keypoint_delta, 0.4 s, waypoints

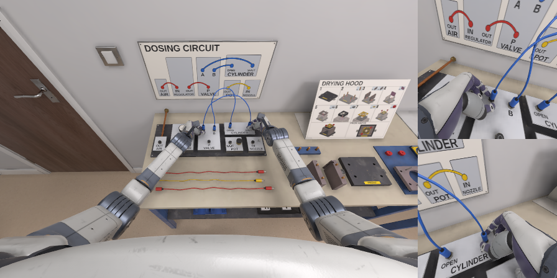R 216 691 573, -55 73 40, 58 -2 82, 9, tips 15 31 124, 16 65 126, 7 45 64, -10 42 57, -22 41 52. L -38 698 548, 63 69 37, 50 1 -87, 8, tips 15 -30 124, 16 -63 125, 6 -44 73, -10 -40 64, -21 -39 58. Base. Head 0 55. Camera 754, 0 82 57, 100 0 0

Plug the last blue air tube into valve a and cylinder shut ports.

R501496501498501496503500503t500497500i500500500m500497508r500498508l501498507 L499499500502500496497500504t500502500i500497500m500500501r500500502l500500501 B500500500
